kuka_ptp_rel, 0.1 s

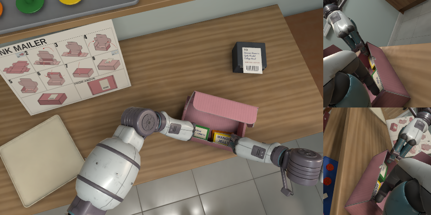R joints 104 56 -80 129 47 -59 14, 665 -111 73, 38 -17 -91, 52 85 5, 17, tips 22 32 153, 23 84 155, 8 54 93. L joints 119 42 -95 86 131 -59 -102, 788 79 73, 31 -28 -91, 56 83 -6, 17, tips 21 -32 153, 23 -84 155, 9 -54 93. Torso joints 384. Camera 619 225 1007, 26 -10 -96, -29 -96 2

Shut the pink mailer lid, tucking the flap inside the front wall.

R: PTP_REL {A1 -0.04, A2 0.29, A3 0.05, A4 0.07, A5 0.12, A6 0.16, A7 -0.18}
R: GRIP(13.8)
R: SET_thumb({thumb_x -0.4, thumb_y 2.0, thumb_z 0.0})
R: SET_index({index_x 0.1, index_y -2.2, index_z 0.0})
L: PTP_REL {A1 0.05, A2 0.10, A3 0.01, A4 0.12, A5 -0.01, A6 -0.02, A7 0.05}
L: GRIP(12.6)
L: SET_thumb({thumb_x -0.1, thumb_y -2.6, thumb_z 0.0})
L: SET_index({index_x 0.0, index_y 3.1, index_z 0.0})
